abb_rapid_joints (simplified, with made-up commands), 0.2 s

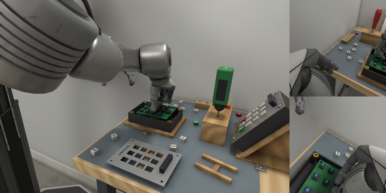R joints 35 53 -69 116 43 -42 25, 505 -126 936, -11 7 -99, 62 79 -2, 0, tips 18 39 123, 19 61 124, 7 49 68, -11 46 60. L joints -12 29 -48 135 -8 -62 78, 377 75 980, 5 -59 -81, -98 -17 6, 104, tips 9 10 133, 25 -112 135, 6 -113 135, -11 -113 131. Torso joints 920. Base. Camera 361 -742 1230, 15 92 -36, 99 -16 1
T_ROB_R: MoveAbsJ [34.5,52.6,-69.1,116.2,43.0,-41.9,24.5], v10, fine, tool0;
T_ROB_R: g_MoveTo 0.0;
T_ROB_R: Set_thumb [17.7,39.2,122.9];
T_ROB_R: Set_index [18.9,60.6,124.4];
T_ROB_R: Set_middle [7.2,48.7,67.8];
T_ROB_R: Set_ring [-11.0,46.4,60.4];
T_ROB_L: MoveAbsJ [-12.2,29.0,-47.6,135.4,-7.9,-61.6,77.9], v10, fine, tool0;
T_ROB_L: g_MoveTo 103.7;
T_ROB_L: Set_thumb [8.8,10.0,133.1];
T_ROB_L: Set_index [24.9,-112.4,134.9];
T_ROB_L: Set_middle [6.5,-112.6,135.3];
T_ROB_L: Set_ring [-11.3,-113.2,131.3];
Set_torso [920.2];
Set_base [0.0,0.0,0.0];

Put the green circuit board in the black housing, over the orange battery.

T_ROB_R: MoveAbsJ [34.8,52.7,-69.4,115.4,44.9,-40.7,23.6], v20, fine, tool0;
T_ROB_R: Set_thumb [17.7,51.2,117.9];
T_ROB_R: Set_index [21.1,49.3,118.6];
T_ROB_R: Set_middle [7.2,48.3,68.0];
T_ROB_R: Set_ring [-10.9,45.7,60.9];
T_ROB_L: Set_thumb [8.8,9.9,133.1];
